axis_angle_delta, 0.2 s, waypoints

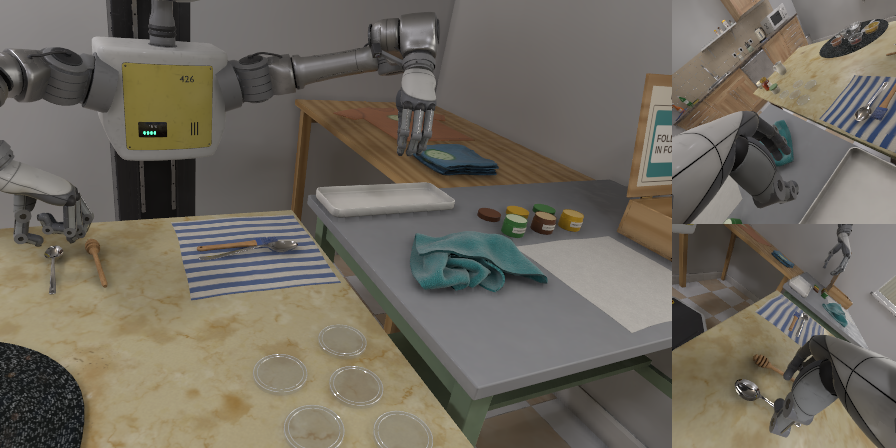R 600 -288 811, 1 1 -100, 10 99 1, 17, tips 16 27 123, 18 75 124, 6 47 80, -11 43 71. L 640 343 964, 0 0 -100, -90 44 -1, 39, tips 14 -23 134, 25 -78 136, 6 -78 135, -11 -80 131. Base. Camera 1417 -284 1245, -76 48 -44, 48 87 13

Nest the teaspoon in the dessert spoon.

right position: -0.1 -0.5 -0.1; rotation: -0.08 0.34 0.94 1.9; gripper: 1.7; thumb: 0.0 0.0 0.0; index: 0.0 0.0 0.0; middle: 0.0 0.0 0.0; ring: 0.0 0.0 0.0
left position: 0.0 0.0 0.0; gripper: 3.9; thumb: 0.0 0.0 0.0; index: 0.0 0.1 0.0; middle: 0.0 0.0 0.0; ring: 0.0 0.0 0.0
base: 0.0 0.0 0.0
